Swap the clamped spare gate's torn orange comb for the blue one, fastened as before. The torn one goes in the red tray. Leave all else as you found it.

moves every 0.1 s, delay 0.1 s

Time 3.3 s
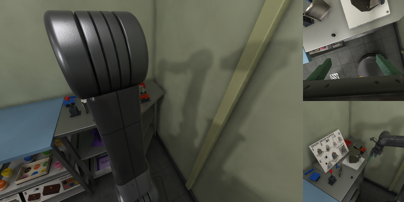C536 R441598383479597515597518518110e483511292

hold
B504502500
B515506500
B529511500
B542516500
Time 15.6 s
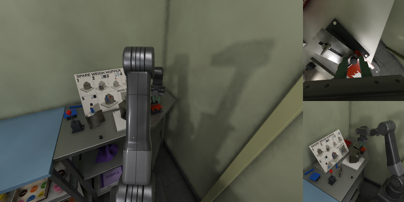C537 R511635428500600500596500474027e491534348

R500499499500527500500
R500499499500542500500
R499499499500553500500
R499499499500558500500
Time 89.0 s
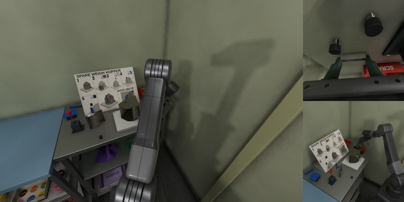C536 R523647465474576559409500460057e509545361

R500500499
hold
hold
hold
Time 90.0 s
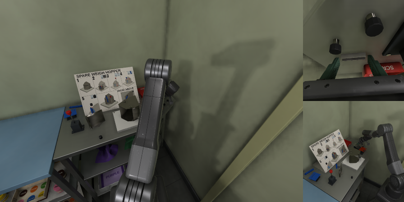C536 R523646464474576559409500460069e508544361

R497458492
R495456487500500500520
R493464479
R491475470
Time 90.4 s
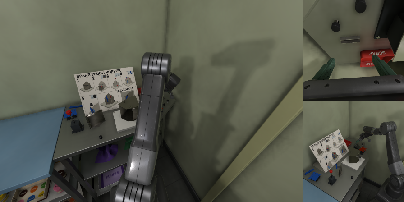C536 R522629461474576559408500460092e506536352

R488487461
R485494454
R484499450
R484500450
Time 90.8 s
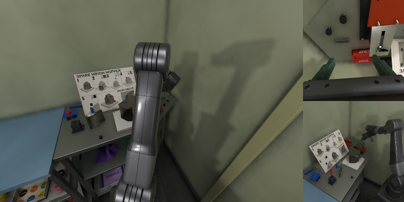C537 R517625445474576559408500460092e501528338

R486502453
R487505458
R490515468
R494523480
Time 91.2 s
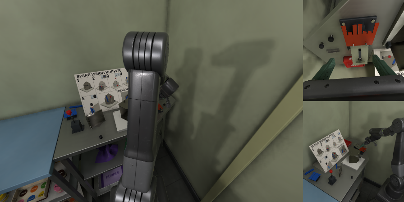C537 R511626425474576560408500460092e498521324

R498525491
R499522497
R499516499
R500509499
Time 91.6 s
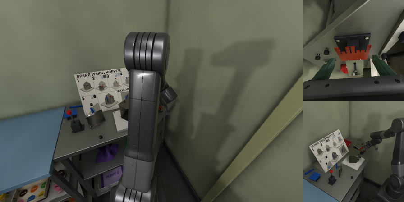C537 R509636420474576559408500460092e499522327

R500503499
hold
R499499499500500500495
hold
hold
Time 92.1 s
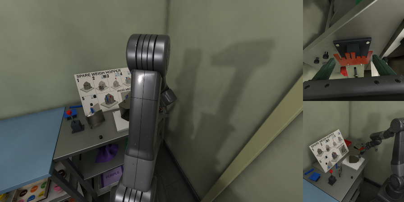C537 R509639420474576559408500460092e500523329

hold
R500499499500500500495
hold
R500499499500500499495
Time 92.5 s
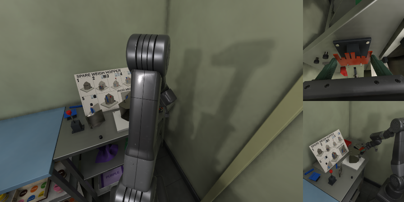C537 R509639420474576559408500460082e500523329

hold
R499500500500500500495
hold
hold
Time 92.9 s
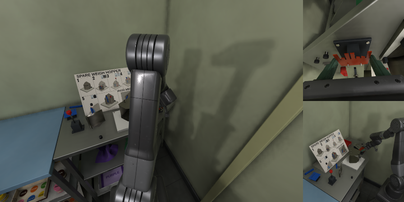C537 R509639420474577559408500460078e499523329

hold
R500497500500500500505
R500494500
R500489500
R499484500
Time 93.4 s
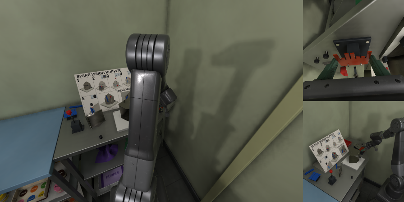C537 R509638420474577558408499460077e499522328

R499475502500499499500
R500466503499497499500
R500457505499495499500
R500450507499493499500
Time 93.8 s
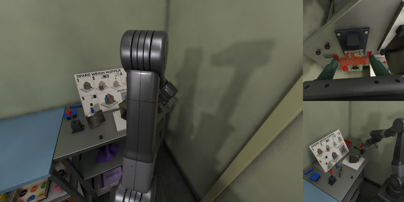C537 R509628421474577558409500458077e497520322

R499449511499492499500
R498454516498492499500
R496464526498492499500
R494475535499492499500
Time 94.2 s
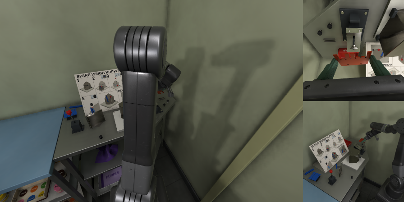C537 R509607426469579552414500448077e496518318

R491487545499492499500
R488494552499492499500
R485498554500493500500
R482500552500493500500
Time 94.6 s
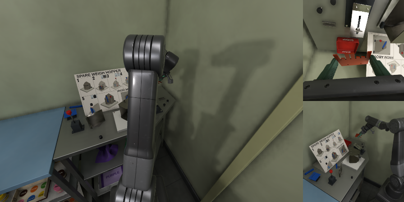C537 R506600445464581546421500438077e497525333

R478501550500492500500
R475503549500492500500
R475507544500493500500
R477513537501494500500
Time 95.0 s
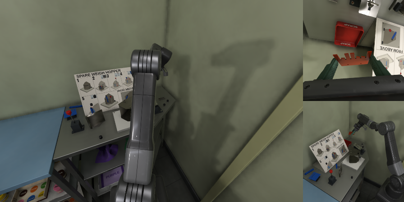C536 R497598468459582540430500429077e497536355

R482520527501496500500
R487527518501498500500
R491533510
R494538505
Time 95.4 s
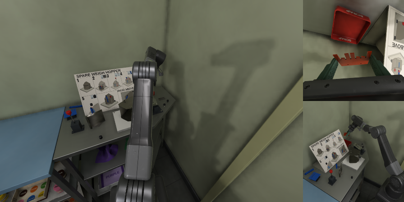C536 R489607481457582537435500424077e495549367

R496540503500500500500
R496540503
R496535503
R496529502
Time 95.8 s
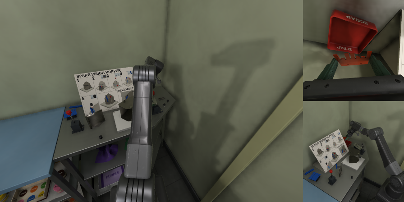C536 R487625483456582537435500424077e494555372

R497520501
R498513500
R499505499
R499501499
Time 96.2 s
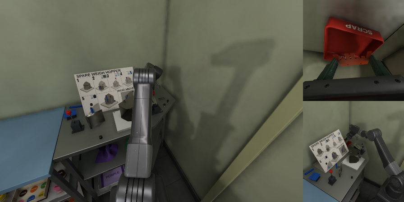C536 R486635484456582537435500424077e494559374

hold
hold
R500502499
R500507499
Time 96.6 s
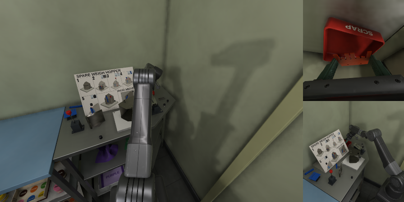C536 R486635484456582537435500424077e494559374

R499513500
R499517500
R499517499
R500513499
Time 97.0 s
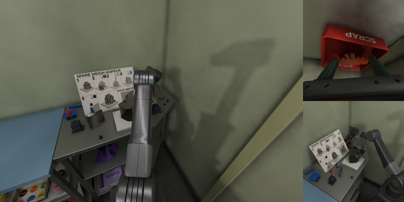C536 R486642485456582537435500424077e494561376

R500508499
R499504499500500500510
R499501499500500500507
hold
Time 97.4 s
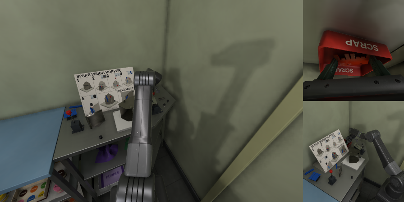C536 R486646485456582537435500424077e494563377

hold
hold
hold
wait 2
R500495498
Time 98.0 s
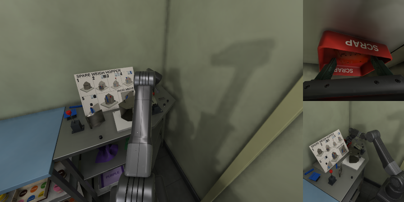C536 R486646485456582537435500424084e494563377

R500489498
R501480497502499498500
R501472495504498495500
R502462488509495488500
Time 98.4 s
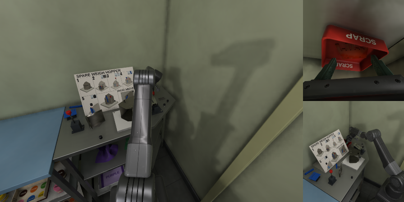C536 R486640484458582538436502424084e494561375

R503457479515491480503
R499454469519488473500
R494454462520486469500
R484458459518485469500
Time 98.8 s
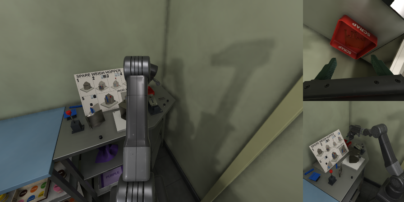C536 R487621474478582553454539420084e488541360

R475463457515483471504
R466469457511481476500
R461473457507480481500
R456479458503479485500
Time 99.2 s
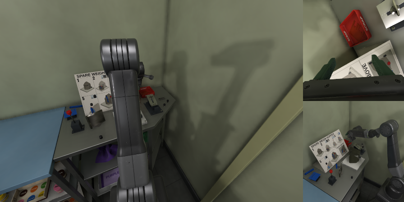C535 R475605457492575566497566425088e482523337

R452483459502478487503
R448486460502477489500
R446488462502477490500
R445491464502476490500
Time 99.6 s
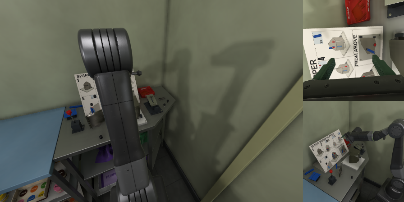C535 R454598439484574565535566434091e479516321

R443494466502476490500
R441497467503476491500
R440499469504476491503
R440501471504477491500
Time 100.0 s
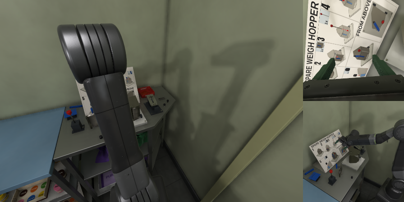C535 R429596425473574561565561455091e476513312

R439503472504477492500
R438505474505476492500
R438507477505476492500
R438511479505476491500
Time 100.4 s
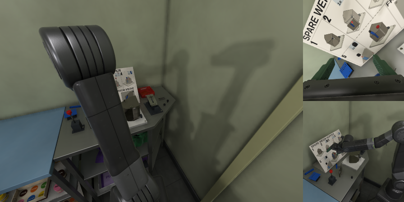C535 R402598413462574555584553486094e470514310

R439514482503476490500
R440519485499476486500
R443523488494476480500
R449529493489476475500
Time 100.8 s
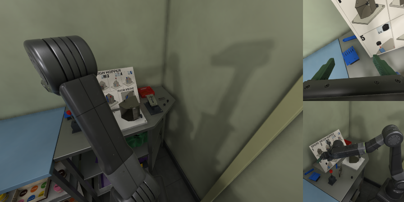C535 R376605405460581542592535519094e457519315

R457532498484477473500
R468535503482478474500
R479535507483480476500
R490527506487485483500
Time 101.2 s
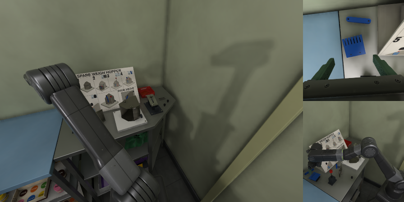C537 R356624403487599511589506545094e428543327

R497516504492491491500
R502505501496496497500
hold
hold
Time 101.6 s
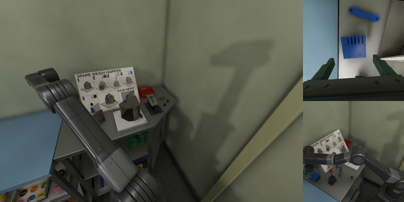C537 R354631404500600500583500555094e417560336

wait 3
R502499500
hold
R502498500
hold
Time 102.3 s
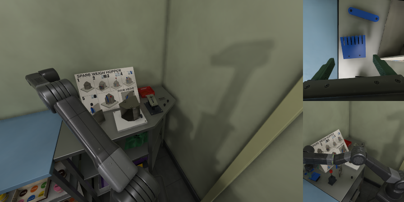C537 R354631404500600500583501555094e417560336

hold
R500505501
R500512502
R500520503
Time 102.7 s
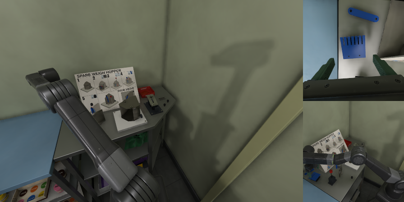C537 R354631405499600500583501555094e417561337

R500524502
R500526500
R501523499
R501516499
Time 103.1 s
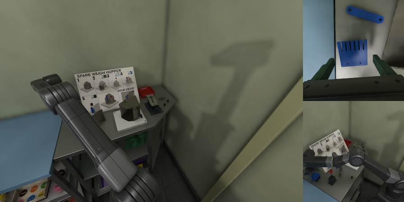C537 R354642406500600500583501555094e415564338

R502510499
R502504499
hold
hold
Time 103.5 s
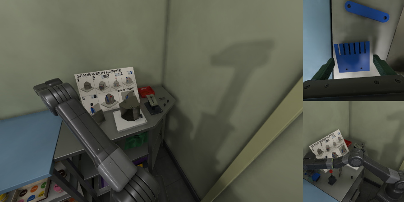C537 R354647406500600500583501555094e415566339

R501499499500500500495
hold
hold
hold
R501499499500500500495
